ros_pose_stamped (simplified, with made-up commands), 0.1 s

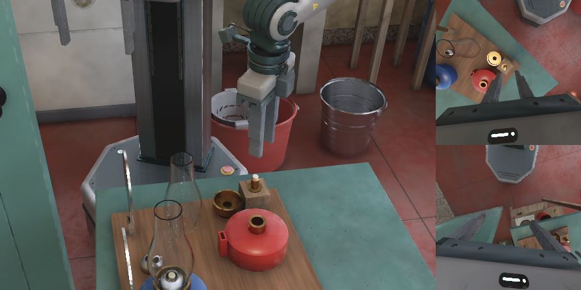R 463 37 1035, 0 0 -100, 0 100 0, 128. L 590 406 947, -1 0 -100, -96 28 1, 38. Camera 1416 516 1604, -76 -18 -63, -24 97 2
right_pose: {position: {x: 0.4632, y: 0.0368, z: 1.0346}, orientation: {x: -0.001, y: -1.000, z: 0.001, w: 0.001}}
right_gripper: {position: 0.1280}
left_pose: {position: {x: 0.5899, y: 0.4056, z: 0.9470}, orientation: {x: 0.599, y: -0.801, z: -0.004, w: 0.003}}
left_gripper: {position: 0.0377}

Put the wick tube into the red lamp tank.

right_pose: {position: {x: 0.4627, y: 0.0367, z: 1.0347}, orientation: {x: 0.000, y: -1.000, z: 0.001, w: 0.001}}
left_pose: {position: {x: 0.6006, y: 0.4006, z: 0.9086}, orientation: {x: 0.695, y: -0.719, z: -0.002, w: 0.001}}
